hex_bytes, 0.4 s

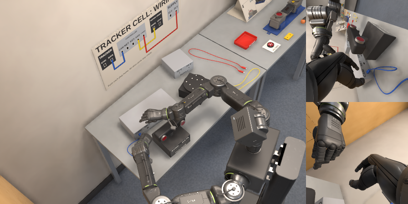R -205 1427 949, -70 70 14, -72 -67 -21, 15, tips 13 20 105, 13 60 106, 6 36 62, -8 33 55, -18 33 50. L -213 1490 854, -42 84 34, -60 2 -80, 15, tips 13 -20 104, 13 -59 105, 6 -36 62, -8 -34 55, -18 -33 50. Base. Camera 1663, -9 79 60, 99 11 0

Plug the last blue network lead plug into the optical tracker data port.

B987396446E653B5DFCFB800800800800800800800800800800800800800800800BE69FF90E7A88E7813D0A800800800800800800800800800800800800800800800800800800
